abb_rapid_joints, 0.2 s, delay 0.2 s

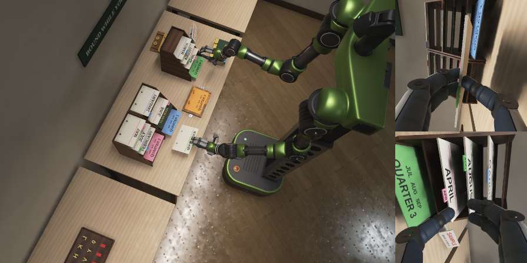R joints 7 3 91 2 -68 -5, 652 -274 172, 91 -3 -42, 42 -2 91, 18, tips 0 -18 145, 12 17 146, -12 17 146. L joints 12 -17 84 27 -23 -35, 520 264 97, 100 -2 -5, -5 0 -100, 0, tips 0 7 144, 12 -7 146, -12 -7 146. Torso joints 816. Base. Camera 434 808 1723, 5 -35 -94, -94 -32 7
T_ROB_R: MoveAbsJ [6.8,2.9,90.8,2.4,-68.5,-5.3], vmax, fine, tool0;
T_ROB_R: g_MoveTo 18.0;
T_ROB_R: Set_thumb [0.0,-18.0,144.9];
T_ROB_R: Set_index [11.5,17.2,146.3];
T_ROB_R: Set_middle [-11.5,17.2,146.3];
T_ROB_L: MoveAbsJ [12.5,-17.2,84.1,26.9,-23.0,-34.5], vmax, fine, tool0;
T_ROB_L: g_MoveTo 0.0;
T_ROB_L: Set_thumb [0.0,7.5,143.7];
T_ROB_L: Set_index [11.5,-6.9,145.8];
T_ROB_L: Set_middle [-11.5,-6.9,145.9];
Set_torso [816.3];
Set_base [0.0,0.0,0.0];

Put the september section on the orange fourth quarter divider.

T_ROB_R: MoveAbsJ [6.8,2.8,90.8,2.4,-68.5,-5.3], vmax, fine, tool0;
T_ROB_R: g_MoveTo 18.3;
T_ROB_R: Set_thumb [0.0,-17.9,145.0];
T_ROB_R: Set_index [11.5,17.3,146.2];
T_ROB_R: Set_middle [-11.5,17.9,146.3];
T_ROB_L: MoveAbsJ [-12.6,-15.9,81.8,-27.1,-18.5,33.2], vmax, fine, tool0;
T_ROB_L: Set_thumb [0.0,-12.4,133.2];
T_ROB_L: Set_index [11.5,9.5,138.3];
T_ROB_L: Set_middle [-11.5,9.4,138.5];
Set_base [-0.1,-0.1,0.0];
